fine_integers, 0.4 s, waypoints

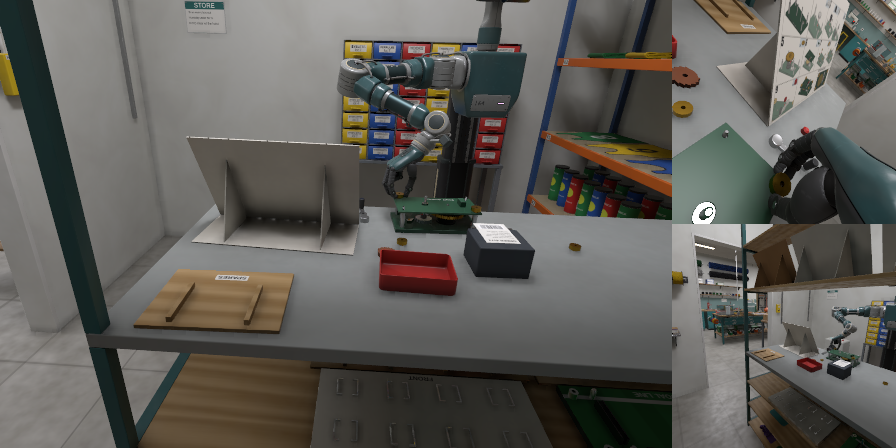R 421 -350 81, 2 1 -100, 13 -99 0, 21, tips 14 28 125, 23 64 125, 6 64 125, -10 41 57, -22 41 52. Base. Camera 1533 -607 455, -92 6 -39, 5 100 2
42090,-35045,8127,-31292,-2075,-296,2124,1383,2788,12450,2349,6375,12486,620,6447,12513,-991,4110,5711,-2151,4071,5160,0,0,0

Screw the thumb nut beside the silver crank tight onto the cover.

42126,-35128,8130,-28925,12098,-141,516,1727,3931,12156,2258,6077,12388,644,6063,12404,-1028,4261,5596,-2135,4126,5157,6,1,-1
